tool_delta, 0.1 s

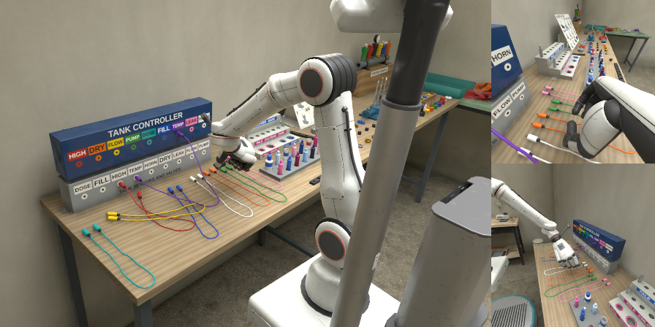R -35 660 1239, -34 86 37, 74 1 67, 6, tips 25 47 154, 25 86 157, 9 62 105, -14 57 93, -31 55 85. Base. Camera 746, 3 46 89, 100 -6 0

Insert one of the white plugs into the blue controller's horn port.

R512501542498501502499t500500501i500500499m500500500r500501500l500500500 B500500500
